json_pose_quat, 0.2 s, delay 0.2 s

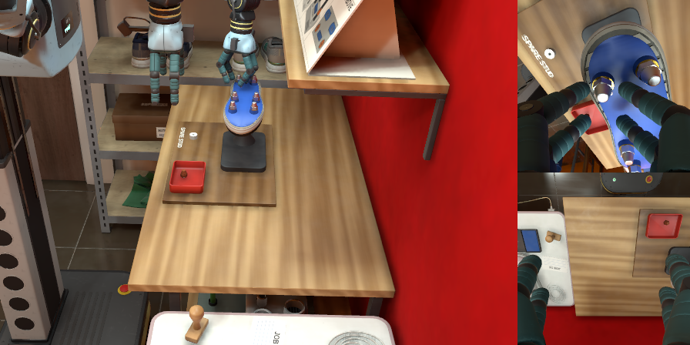R 359 -199 418, 0 0 -100, 0 100 0, 112, tips 19 -66 131, 19 66 131, -19 66 131, -19 -66 131. L 497 216 235, -6 -12 -99, 92 -40 -1, 26, tips 19 21 132, 19 -21 131, -19 -21 131, -19 21 131. Base. Camera 496 -1264 940, 4 82 -57, 100 -2 5
{"right": {"position": [0.359, -0.199, 0.418], "rotation": [0.001, 0.000, -1.000, -0.001], "gripper": 0.112, "thumb": [0.019, -0.066, 0.131], "index": [0.019, 0.066, 0.131], "middle": [-0.019, 0.066, 0.131], "ring": [-0.019, -0.066, 0.131]}, "left": {"position": [0.497, 0.216, 0.235], "rotation": [0.034, 0.835, 0.546, -0.060], "gripper": 0.026, "thumb": [0.019, 0.021, 0.132], "index": [0.019, -0.021, 0.131], "middle": [-0.019, -0.021, 0.131], "ring": [-0.019, 0.021, 0.131]}, "base": [0.000, 0.000, 0.000]}

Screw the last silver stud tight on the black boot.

{"right": {"position": [0.359, -0.200, 0.418], "rotation": [0.000, 0.000, -1.000, -0.001]}, "left": {"position": [0.499, 0.216, 0.235], "rotation": [0.041, 0.794, 0.604, -0.053], "gripper": 0.013, "thumb": [0.019, 0.014, 0.131], "index": [0.019, -0.015, 0.131], "middle": [-0.019, -0.016, 0.131], "ring": [-0.019, 0.016, 0.131]}}
